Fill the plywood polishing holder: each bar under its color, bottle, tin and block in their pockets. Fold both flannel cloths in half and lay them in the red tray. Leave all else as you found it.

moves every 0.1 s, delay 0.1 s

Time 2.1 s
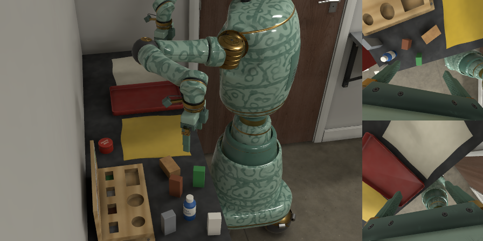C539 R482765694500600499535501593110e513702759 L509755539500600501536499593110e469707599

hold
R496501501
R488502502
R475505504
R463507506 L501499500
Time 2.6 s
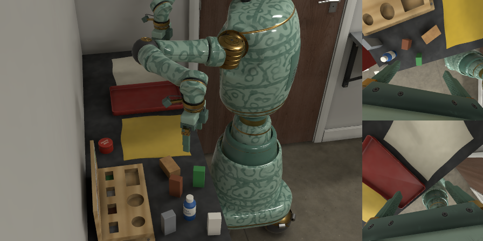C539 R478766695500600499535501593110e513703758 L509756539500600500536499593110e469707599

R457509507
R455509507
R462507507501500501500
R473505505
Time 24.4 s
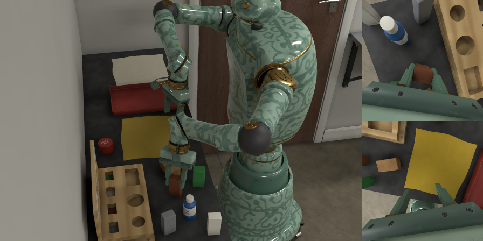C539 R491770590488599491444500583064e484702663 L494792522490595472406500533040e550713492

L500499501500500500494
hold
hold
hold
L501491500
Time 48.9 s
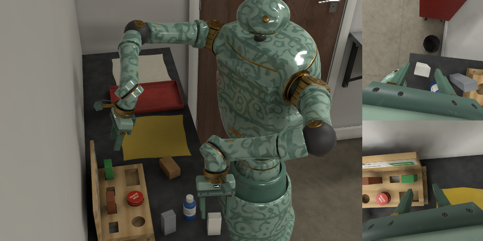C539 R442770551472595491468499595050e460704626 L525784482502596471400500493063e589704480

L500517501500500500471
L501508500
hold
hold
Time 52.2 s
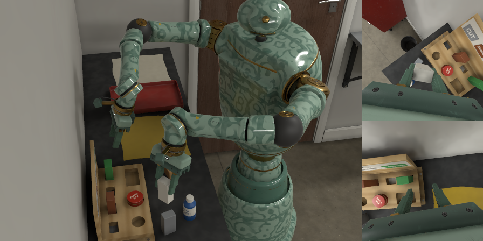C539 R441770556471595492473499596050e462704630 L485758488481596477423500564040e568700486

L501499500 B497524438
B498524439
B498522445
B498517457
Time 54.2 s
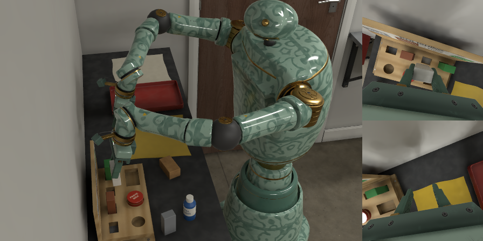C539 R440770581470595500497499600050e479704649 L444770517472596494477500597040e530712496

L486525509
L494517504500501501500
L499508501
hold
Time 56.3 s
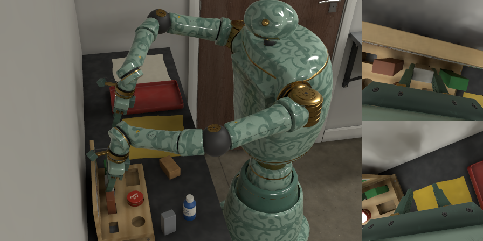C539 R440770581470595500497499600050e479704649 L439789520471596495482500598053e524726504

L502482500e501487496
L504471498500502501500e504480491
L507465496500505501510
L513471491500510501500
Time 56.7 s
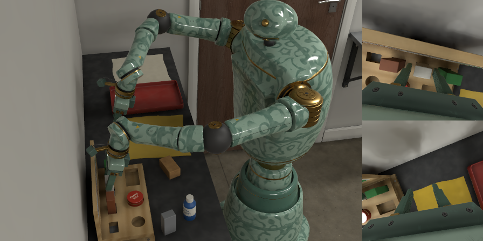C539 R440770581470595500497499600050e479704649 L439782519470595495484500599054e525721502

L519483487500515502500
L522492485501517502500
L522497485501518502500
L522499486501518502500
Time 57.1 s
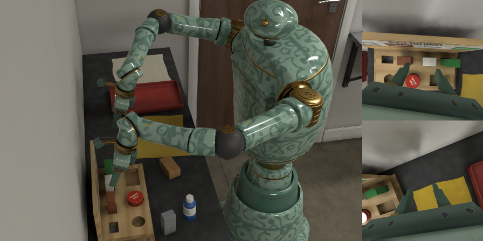C539 R440770581470595500497500600050e479704649 L446774514467594502504500600064e533717490

L522500486502518502500
L522500486502518502500
L521500487502518502500
L521500487502517502500
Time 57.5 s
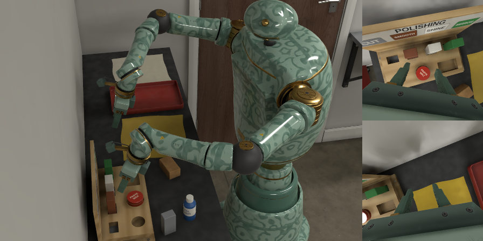C539 R440770581470595500497500600050e479704649 L456773508465593513531499595064e544720479

L522501487501517502500
L522501486501518502500
L522500486502518502500
L523501486502518502500
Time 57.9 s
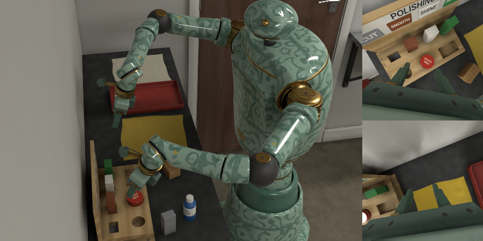C539 R440770581470595500497500600050e479704649 L465774502467591523555499583064e554723472

L524502485501518502500
L525502484501518502500
L526503484502517502500
L527504483502516502500
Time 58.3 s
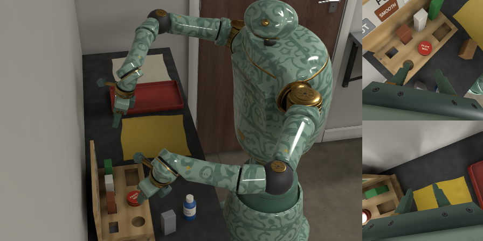C539 R440770581470595500497500600050e479704649 L476774495471590534576500565064e564726467

L527506482502515501500
L523506485501512501500
L516504489501508501500
L509502495
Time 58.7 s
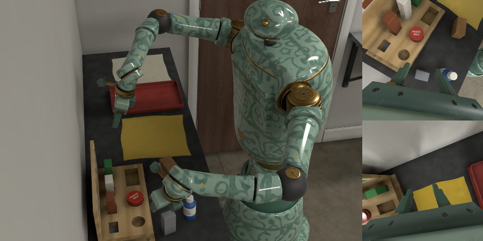C539 R440770581470595500497499600050e479704649 L487777488477588542588501547064e572729464

L503500499500501499500
hold
L500500500500500500500
hold
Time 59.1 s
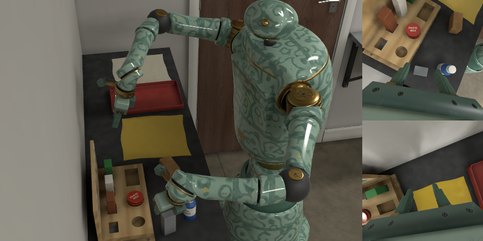C539 R440770581470595500497499600050e479704649 L489777486479588543590500544064e573729464

hold
L500506501
L499514502
L498522503e497505501
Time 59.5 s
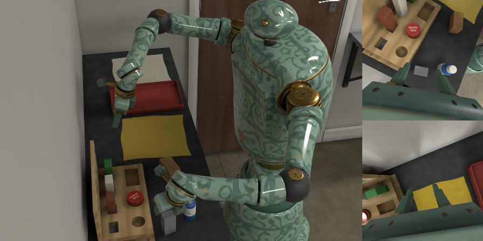C539 R440770581470595500497499600050e479704649 L489779486479588543590500544064e573729464

L499527502
L500523501
L500517501500499500471
L501509500
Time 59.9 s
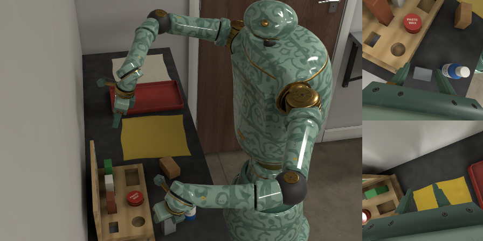C539 R440770581470595500497499600050e479705649 L488789487479588543590500544064e572733464

L501501500
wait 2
L501500500500500500494
hold
L500499500
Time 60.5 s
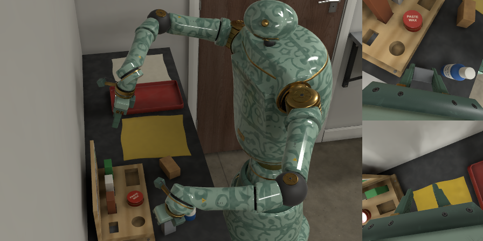C539 R440770581470595500497499600050e479705649 L488791487478588543589500545039e572734464

L500493500
L499484500
L491475500500495500500
L484471499500490500500
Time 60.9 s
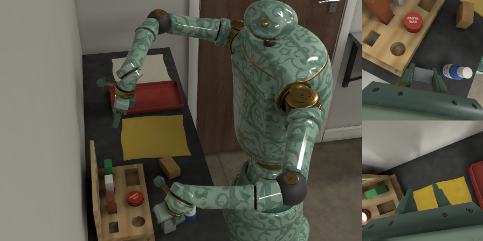C539 R440770581470595500497499600050e479705649 L488788487478588543589500545039e572732464

L480477499500486500500
L480487499499484500500
L482493499500483501500
L484494499500483501500
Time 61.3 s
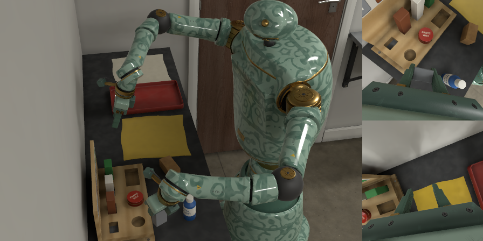C539 R440770581470595500497499600050e479705649 L480779486471588538579500562039e569729465

L485495499500483501500
L485496499500482500500
L485498498500482500500
L486498498499483500500e493494503
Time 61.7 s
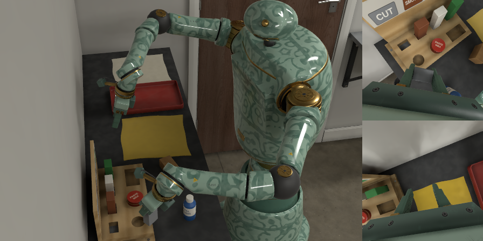C539 R440770581470595500497499600050e479705649 L473778486462588529560500580039e566728466

L486497499500483501500e493493503
L487497499500483501500
L486498498500483500500
L485498498500483500500
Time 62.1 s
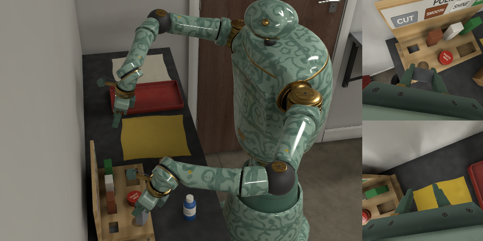C539 R440770581470595500497499600050e479704649 L466777485455588518536500593039e563726467

L485498497499483500500
L484498497499483500500
L483498498500483501500
L480499498500483501500
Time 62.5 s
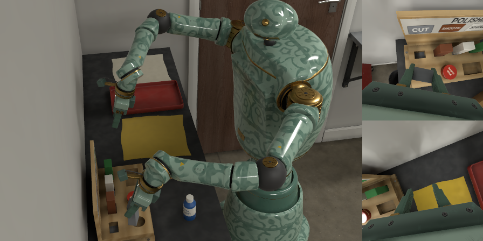C539 R440770581470595500497499600050e479704649 L459777483453588505511500599039e557724470

L475500498500483500500
L471502498499485500500
L477507499499490501500
L488510500500495501500
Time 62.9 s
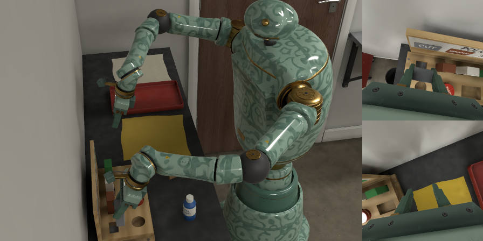C539 R440770581470595500497499600050e479704649 L448778482453588494487500599039e546724477

L496506499
hold
hold
hold
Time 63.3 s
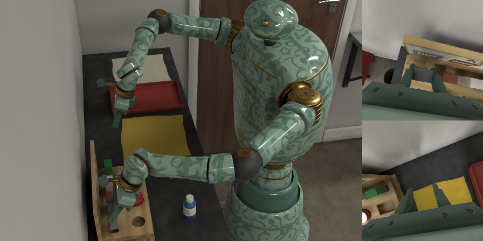C539 R440770581470595500497499600050e479704649 L445781482452588492482500598039e543726480

hold
L500505500
L499510500
L499512500
L500512500
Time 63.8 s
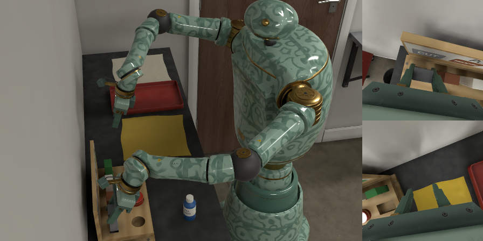C539 R440770581470595500497499600050e479704649 L444783482453588492482500598039e543727480

L500512501
L500510500
L501505500
hold
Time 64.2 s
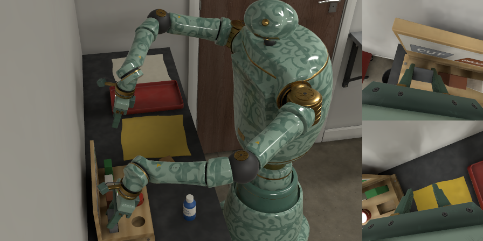C539 R440770581470595500497499600050e479704649 L444788482452588492482500598040e542730481

hold
L501501500500500499514
L501500500
L501492500e499492499
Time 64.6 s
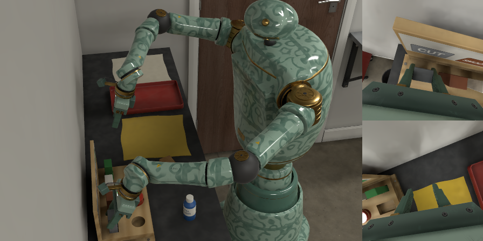C539 R440770581470595500497499600050e479704649 L444789482452588492482500598051e542730481

L501482501
L503471504
L506465509500499498540
L515472521501497495540
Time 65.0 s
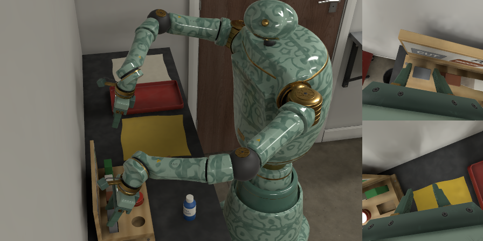C539 R440770581470595500497499600050e479704649 L444782483453588492482500598053e543725480

L524485535502495492520
L529496542502494491500
L530502544503493491500
L530505544504493490500e494488506
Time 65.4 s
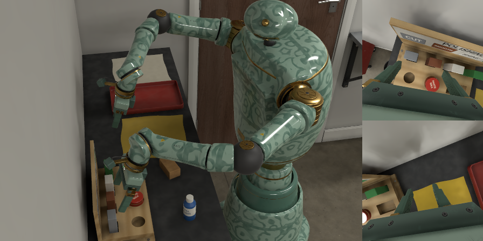C539 R440770581470595500497499600050e479704649 L453774496462592491476500597103e544719479

L531506544504494490500
L531506545503494490500
L531506545503494490500
L530506545503494490500
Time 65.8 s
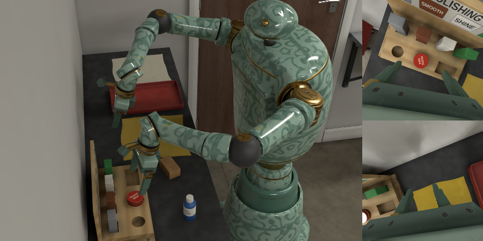C539 R440770581470595500497499600050e479704649 L466776515476597492466499594103e541714482

L530507545504494490500
L529509544504494491500
L529513543503494492500
L526516540503495493500
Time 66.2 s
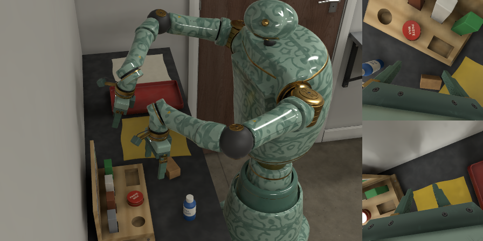C539 R440770581470595500497499600050e479704649 L478779534490599496458499591103e536711487

L523517535503496494500
L518515525502498495500
L511511516502499497500
L505505509
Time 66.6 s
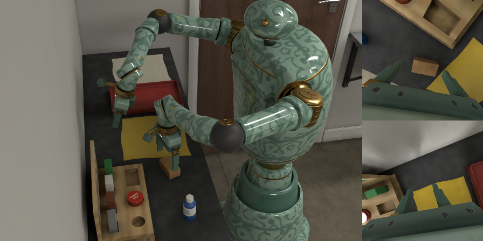C539 R440770581470595500497499600050e479704649 L488786549499600499452501588103e531713494

L502501503
hold
hold
L501505500
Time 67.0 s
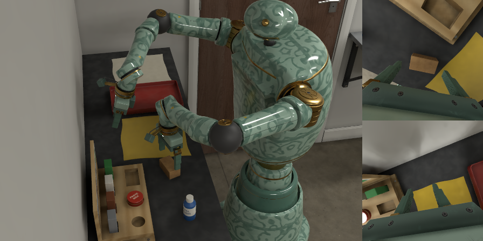C539 R440770581470595500497499600050e479704649 L489788551500600500452500588103e530714494

L501511501500499500500
L500517503
L500520503
L501519502
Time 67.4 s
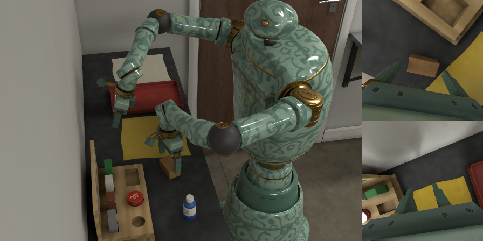C539 R440770581470595500497499600050e479704649 L489794552500600500451500587103e530716495

L501513500500500500471
L501506500
L500500500
hold
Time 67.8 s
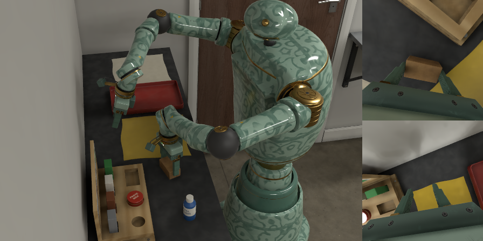C539 R440770581470595500497499600050e479704649 L489798552500600500451500587079e529720496

hold
L500499500500500500495
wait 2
L501492500
L499483500
L492474497500502500500
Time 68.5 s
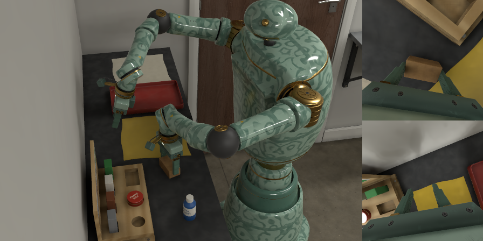C539 R440770581470595500497499600050e479704649 L489796552500600500451500587079e529720496

L483470492500504500500
L471474487500509500500
L462483483500514500500
L458491481500515500500
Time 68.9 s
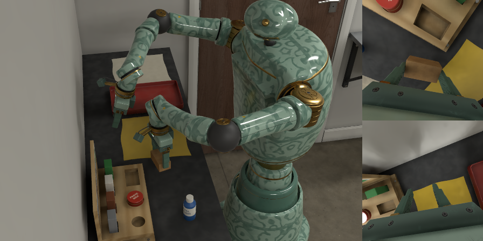C539 R440770581470595500497499600050e479704649 L480785548501600500461500592079e529714496

L457495481500515501500
L459499482499512501500
L463503483499508501500
L475509489499504501500
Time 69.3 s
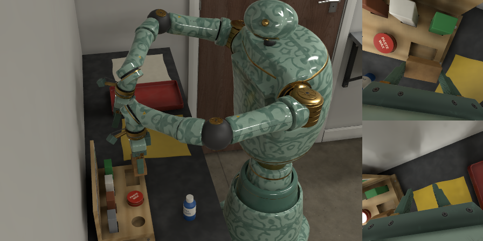C539 R440770581470595500497499600050e479704649 L461784540501600500479500598079e525719503

L488511494499502501500
L496507498
hold
L500500500
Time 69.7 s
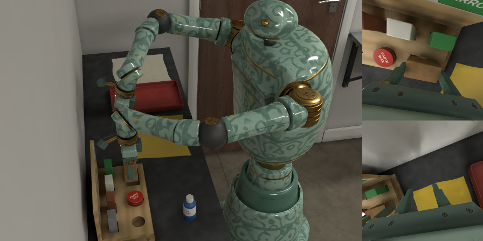C539 R440770581470595500497499600050e479704649 L456787537500600500482500598079e522723509

hold
L501500500
hold
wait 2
L502505501
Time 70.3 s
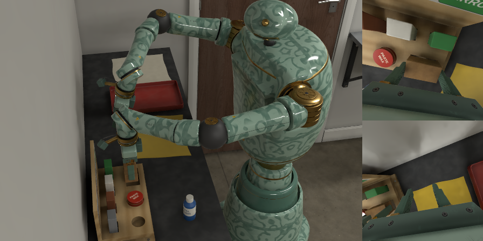C539 R440770581470595500497499600050e479704649 L456787537500600500482500598079e522723509

L504511502
L503514501
L502513500
L501513501
